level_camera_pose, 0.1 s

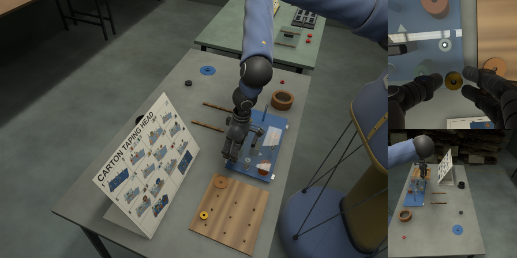R 160 802 646, 0 100 0, -53 0 -85, 28, tips 0 -26 177, 15 24 178, -15 25 178. Base. Camera 903, 0 73 69, 100 0 0
R540700412500600500447500415028t500500500i500500500m500500500 B500500500

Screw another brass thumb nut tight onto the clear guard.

R540700412500600500485500401030t500499500i500501500m500501500
